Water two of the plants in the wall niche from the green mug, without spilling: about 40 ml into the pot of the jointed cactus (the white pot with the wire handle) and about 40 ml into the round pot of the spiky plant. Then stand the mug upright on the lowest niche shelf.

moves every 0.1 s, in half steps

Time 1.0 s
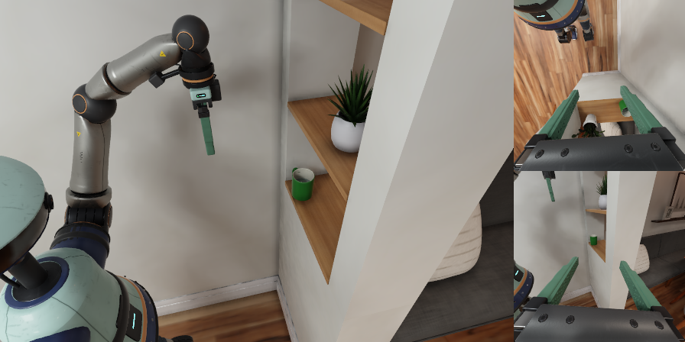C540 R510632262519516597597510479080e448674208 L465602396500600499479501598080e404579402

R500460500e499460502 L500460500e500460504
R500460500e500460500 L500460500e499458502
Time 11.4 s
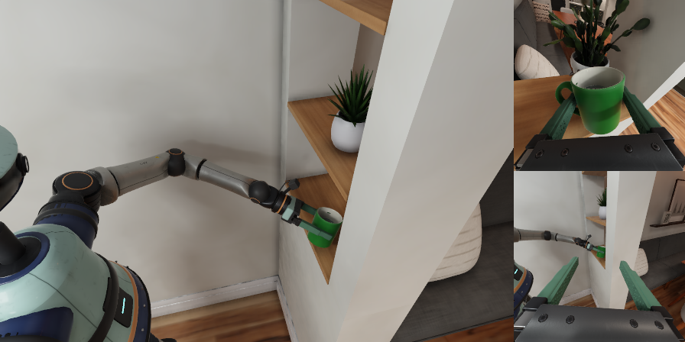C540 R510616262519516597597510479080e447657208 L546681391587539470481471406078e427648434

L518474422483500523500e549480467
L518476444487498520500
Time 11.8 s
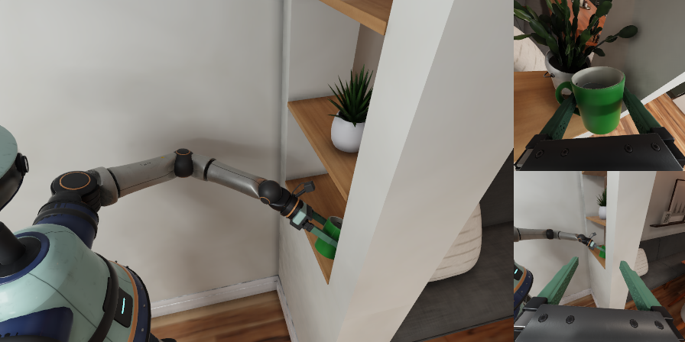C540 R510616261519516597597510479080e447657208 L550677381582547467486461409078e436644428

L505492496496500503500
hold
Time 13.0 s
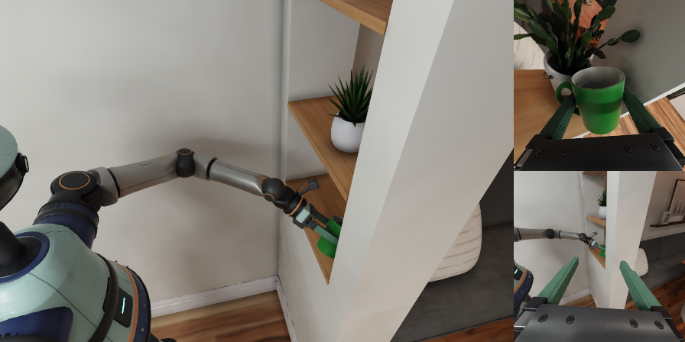C540 R510616262519516597597510479080e447657208 L551676381580550466489457410078e438643427

L517490507488498519500
L516488504483498523500
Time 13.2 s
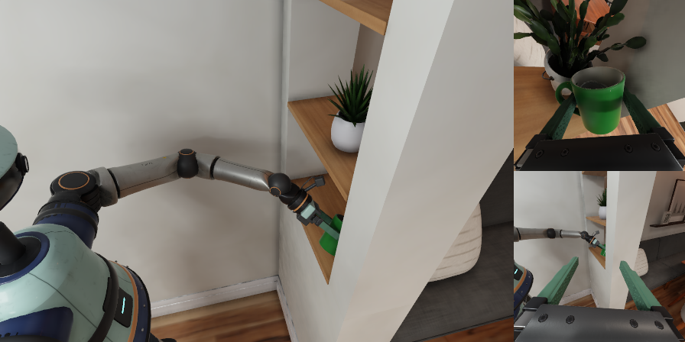C540 R510616262519516597597510479080e447657208 L554675382576555464494451413078e440641424

L508490502482498526500
L501490498480500530500
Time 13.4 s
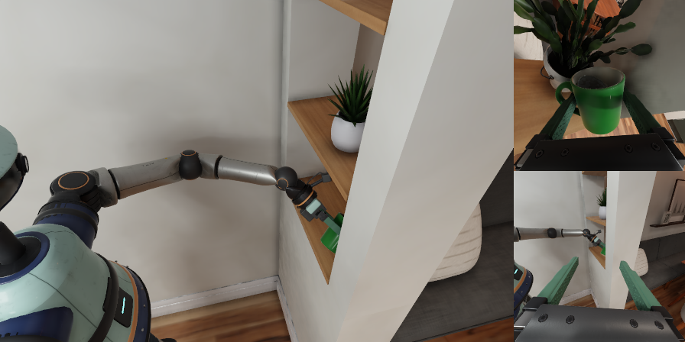C540 R510616262519516597597510479080e447657208 L554675382570560460500445417078e443640421

L496490498478500529500
L497492496480500526500
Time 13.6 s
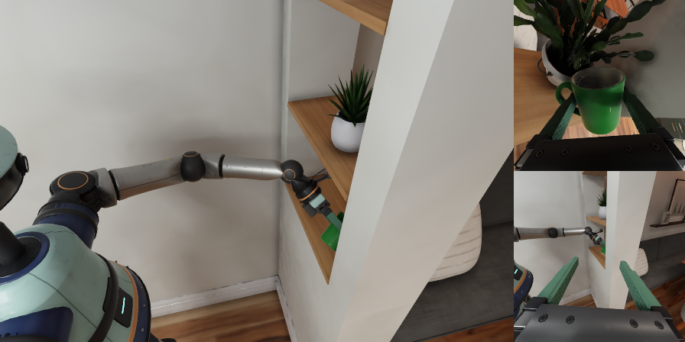C540 R510616262519516597597510479080e447657208 L554674381563563455506438422078e445639418

L496494498482500522500
L498494499488500514500
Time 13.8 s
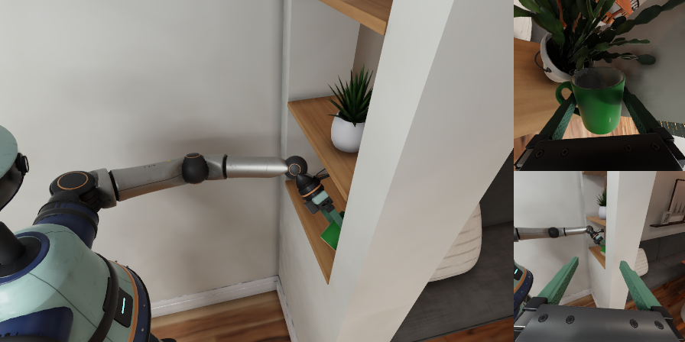C540 R510616262519516597597510479080e447657208 L554673381558565450510434426078e448638414

L498496499496500507500
L500496500497500505500
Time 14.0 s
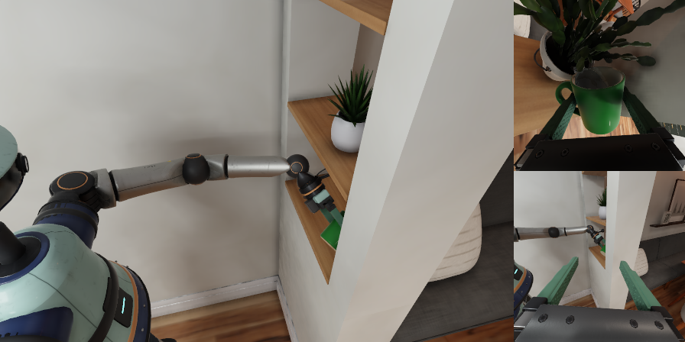C540 R510616262519516597597510479080e447657208 L554673381557565450511433426078e449637413

hold
L500496500496500503500
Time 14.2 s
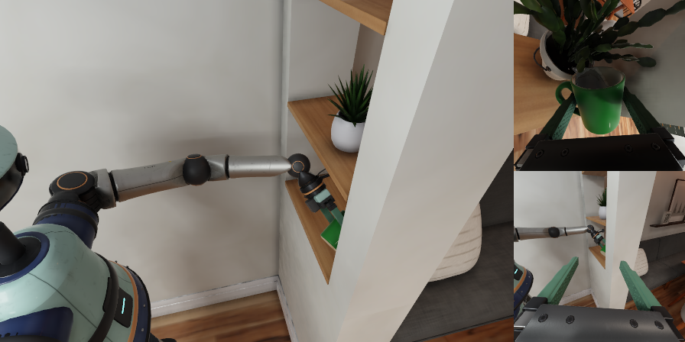C540 R510616262519516597597510479080e447657208 L554673381556565449512433427078e449637412

L498496499495500504500
L498496499497500505500
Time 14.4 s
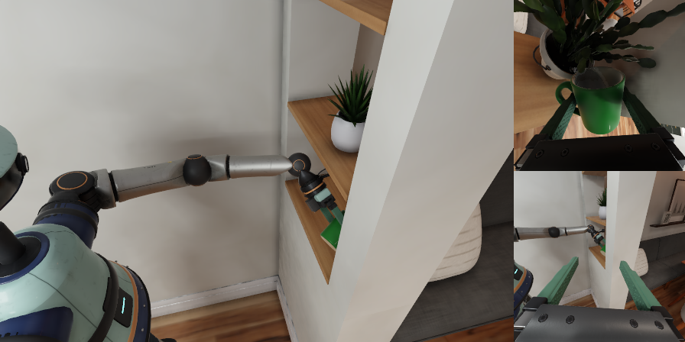C540 R510616262519516597597510479080e447657208 L554673381554566448514431428078e450637411

hold
L501500503507498490500
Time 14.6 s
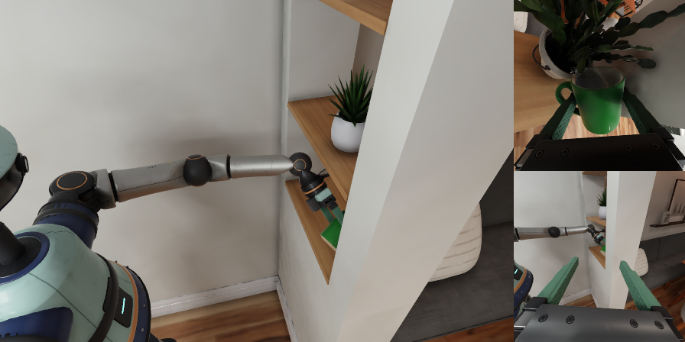C540 R510616261519516597597510479080e447657208 L554673381554566448514432428078e450636410

L500504504517500475500
L500504504522500471500e467512550
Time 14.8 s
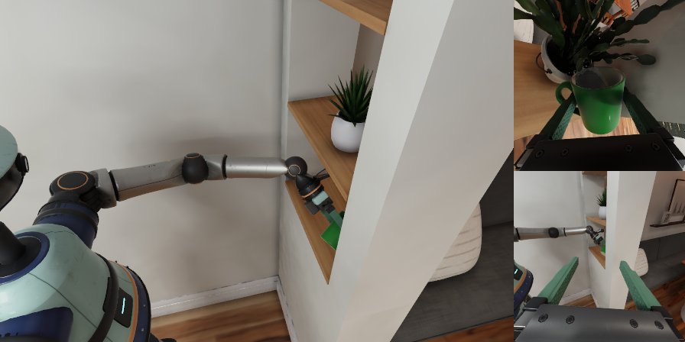C540 R510616262519516597597510479080e447657208 L554674381562564454507437423078e448638415

L501502503523500469500
L500500500522500471500
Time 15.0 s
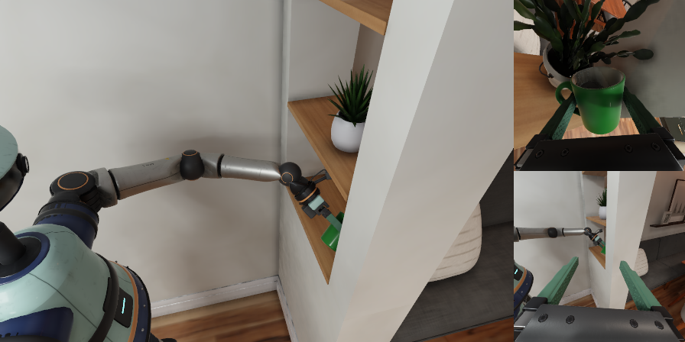C540 R510616262519516597597510479080e447657208 L555674381569560460500444417078e445639419

L494500499522500471500
L481490497520500474500
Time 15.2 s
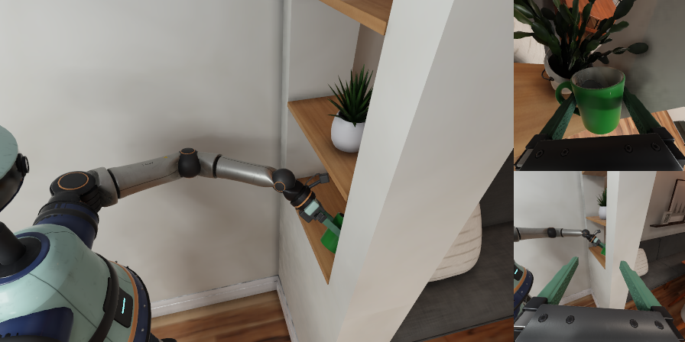C540 R510616262519516597597510479080e447657208 L554674381575556465495452413078e442640423

L466478491517498480500
L452460493515496485500
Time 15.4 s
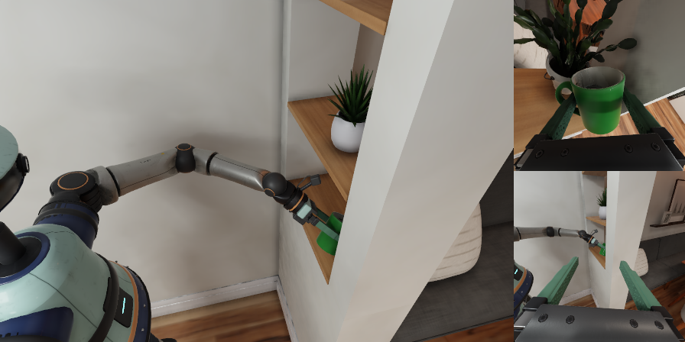C540 R510616262519516597597510479080e447657208 L549672380579553469493458410078e438638427

L439448500513494489500
L434432510514490491500
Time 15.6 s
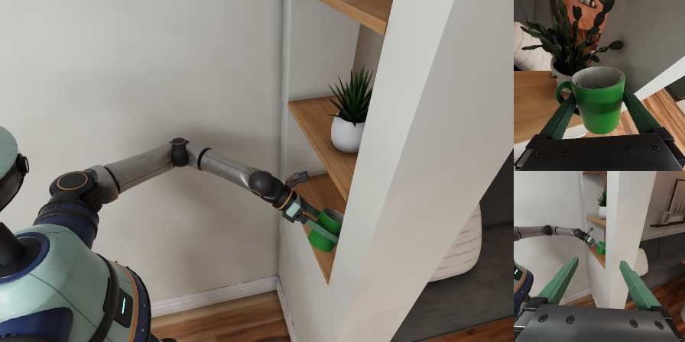C540 R510616261519516597597510479080e447657208 L542666380582551474494462408078e434636432

L431420516514488494500
L434410522514488494500
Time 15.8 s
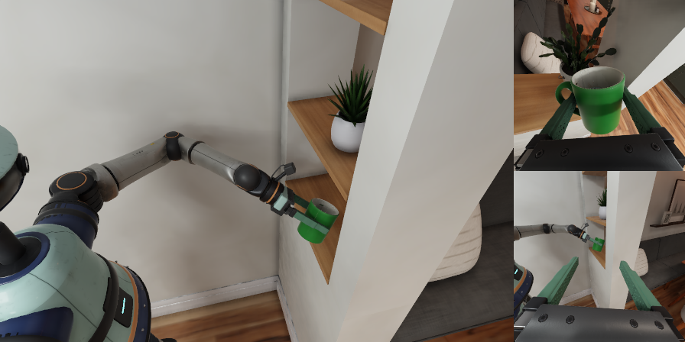C540 R510616262519516597597510479080e447657208 L537659382584550479496466406078e430633436

L441408526516488495500
L448402529519488494500
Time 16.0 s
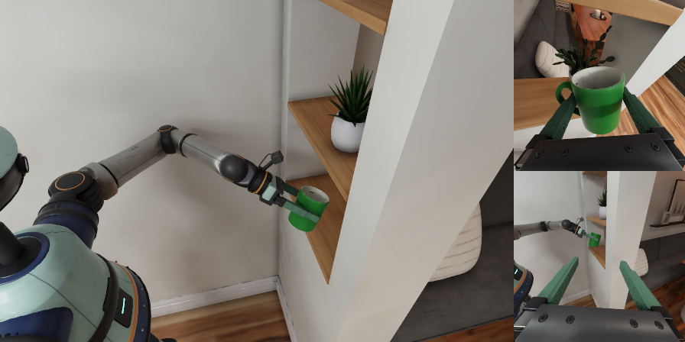C540 R510616262519516597597510479080e447657208 L530650384586549485500472404078e426629439

L455398530521486491500
L463396532522486489500
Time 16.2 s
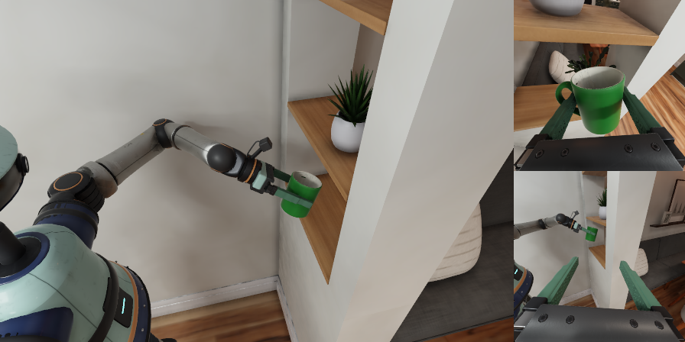C540 R510616262519516597597510479080e447657208 L524636388588546495505481402078e424625440

L470394536524488488500
L475392539527488487500
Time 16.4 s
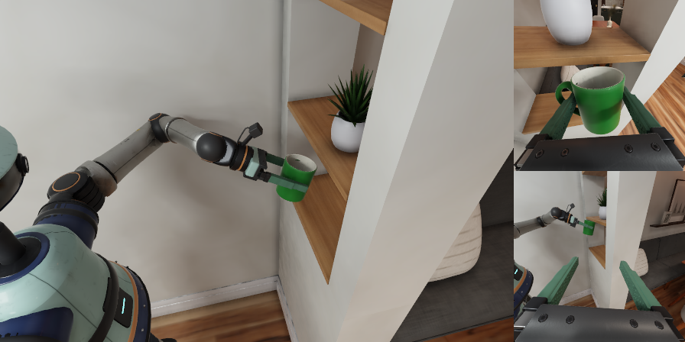C540 R510616262519516597597510479080e447657208 L521625392591542503508490401078e422620441

L480390539529488488500
L487390538531490489500e495448493
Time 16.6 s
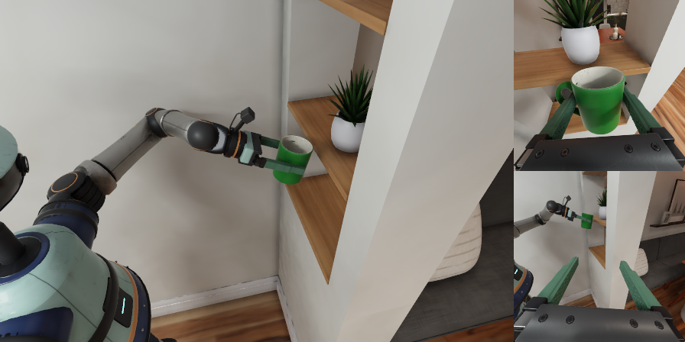C540 R510616262519516597597510479080e447657208 L519613396592537512512500401078e421616441

L490390540532490490500
L493392544535490493500
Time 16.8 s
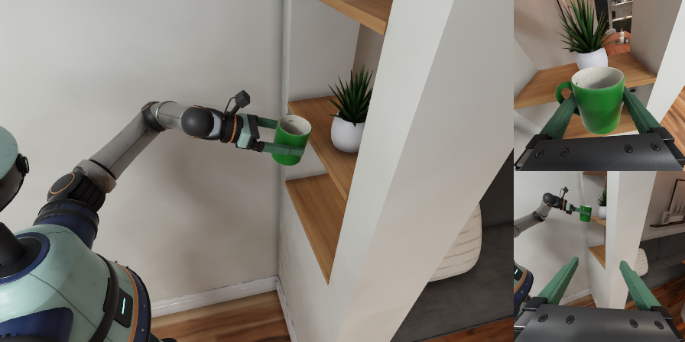C540 R510616262519516597597510479080e447657208 L518604399592534517515509402078e421610440

L499394545536492496500
L505398546537492499500
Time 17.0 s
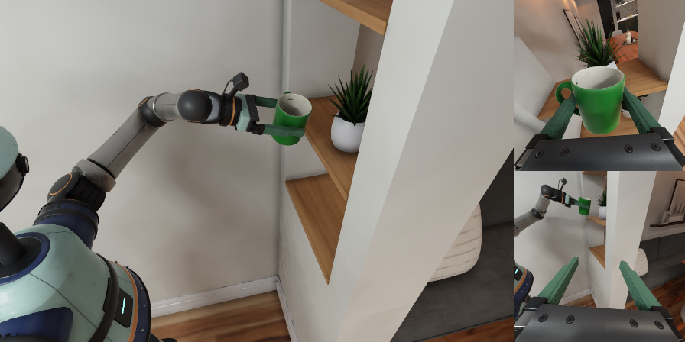C540 R510616262519516597597510479080e447657208 L518590406592529526519525405078e421605438

L511404544538492500500
L519410542538490502500
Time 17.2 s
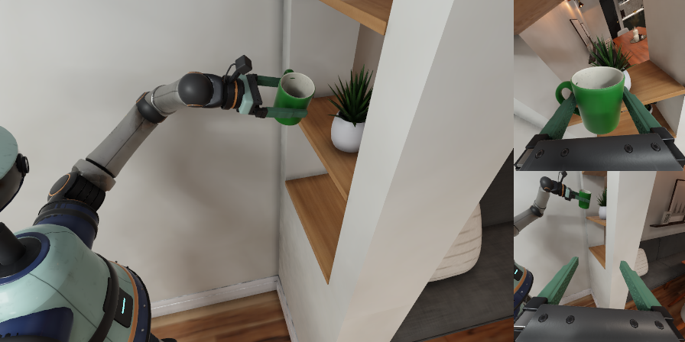C540 R510616262519516597597510479080e447657208 L519580411591526533522539411078e422600436

L525418543536488501500
L528430537530490500500
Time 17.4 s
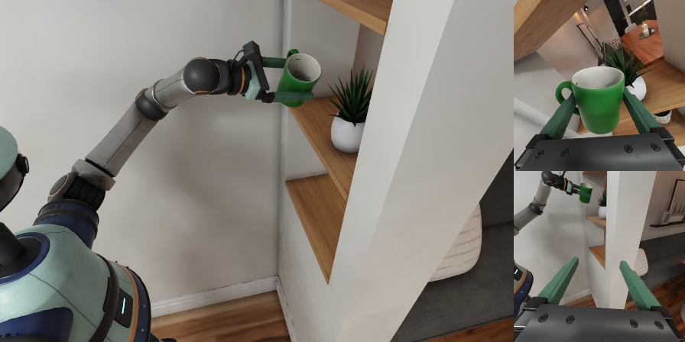C540 R510616262519516597597510479080e447657208 L522572415589522540525550417078e424596432

L529444531526490498500
L524464519517492498500
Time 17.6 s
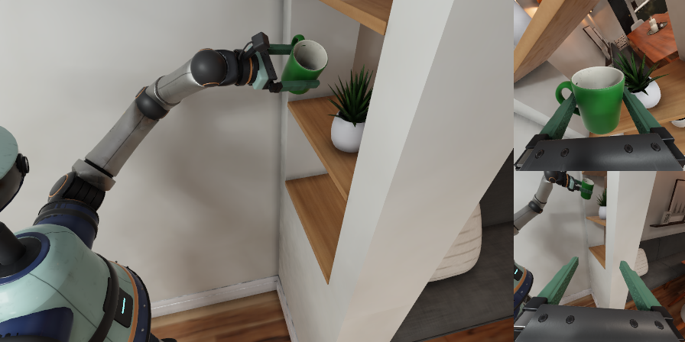C540 R510616262519516597597510479080e447657208 L526567418587518545529557423078e426593429

L517478511511494497500
L507490504505498498500
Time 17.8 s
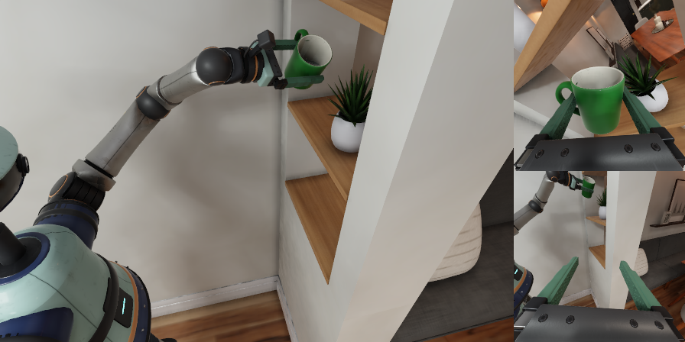C540 R510616262519516597597510479080e447657208 L527565419587516547530559425078e427592428

hold
L498498499
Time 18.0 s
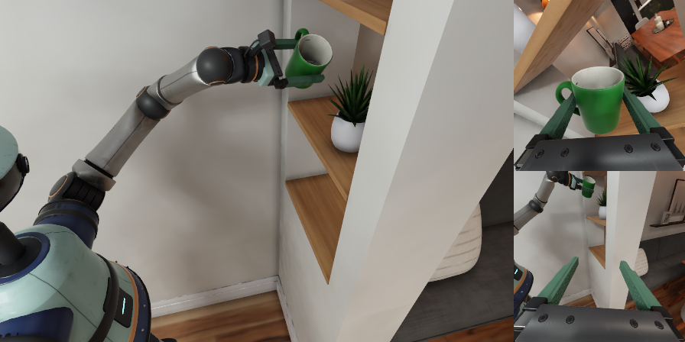C540 R510616262519516597597510479080e447657208 L527565419587516547530559425078e427592427

hold
hold
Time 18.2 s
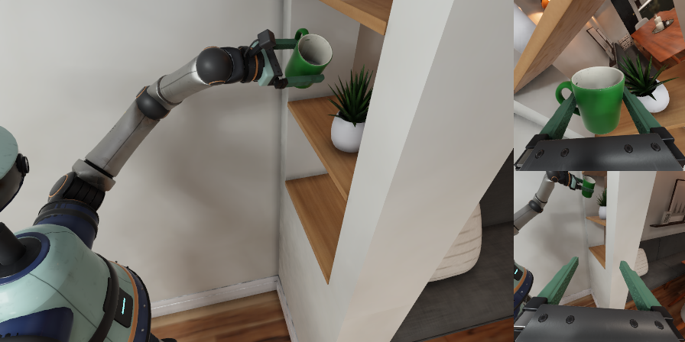C540 R510616262519516597597510479080e447657208 L527565419587516547530559425078e427592428

hold
hold
